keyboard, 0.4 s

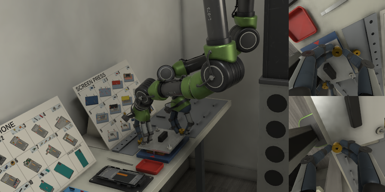R 97 733 1489, 0 100 0, -72 0 69, 20, tips 0 -20 146, 12 16 147, -12 18 146. L -62 733 1433, 0 100 -1, -50 1 87, 22, tips 0 22 146, 12 -17 147, -12 -16 147. Base. Camera 1599, -3 36 93, 100 8 0

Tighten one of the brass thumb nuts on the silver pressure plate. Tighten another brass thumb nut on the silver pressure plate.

R> e40 x19 thumb 0 18 -7 index 0 -10 -4 middle 0 -10 -4 L> d1 e40 x21 thumb 0 -29 -11 index 0 12 -7 middle 0 13 -7
